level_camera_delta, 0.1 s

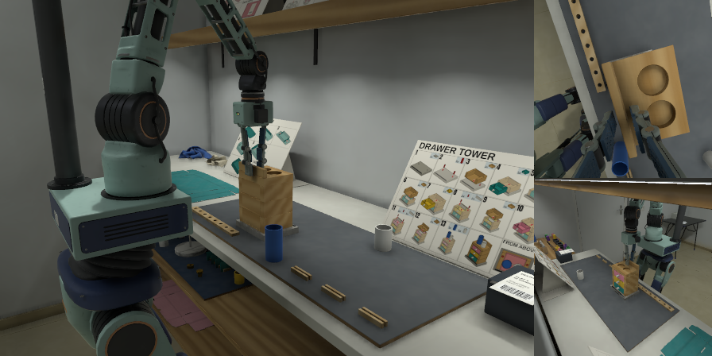R -38 259 1165, 1 100 0, 84 -1 55, 25. Base. Camera 466, 0 24 97, 100 1 0

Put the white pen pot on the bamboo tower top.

R501480500500500500539 B500500500
